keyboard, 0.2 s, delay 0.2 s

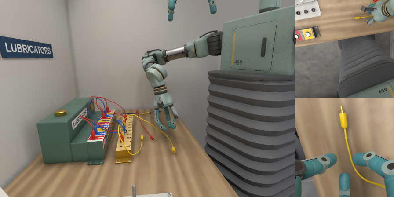R 87 300 711, 21 96 -18, -73 28 62, 28, tips 0 -22 147, 19 11 147, -19 11 147. L 116 -134 556, 0 100 0, -40 0 91, 142, tips 0 82 147, 71 -41 147, -71 -41 147. Base. Camera 384, -1 23 97, 100 3 0

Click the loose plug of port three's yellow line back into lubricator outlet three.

R> d1 f3 s1 k6 e9 l4 x1
